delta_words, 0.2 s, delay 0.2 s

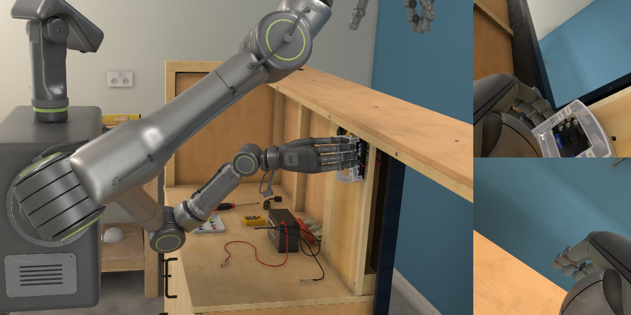R 303 30 1209, 0 100 0, 98 0 19, 114, tips 18 -13 147, 25 124 148, 5 125 149, -15 125 145, -33 123 122. L 288 385 1483, 92 -5 38, -37 20 91, 78, tips 18 -8 148, 25 -104 149, 5 -104 149, -15 -105 145, -32 -101 130. Camera 759, 1 25 97, 100 -3 0

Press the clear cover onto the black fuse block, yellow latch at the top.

R left 1 L left 15 up 6 tipaway 5 cw 6 tipleft 3 close 15t501471497i500516499m500510499r500503500l500500500
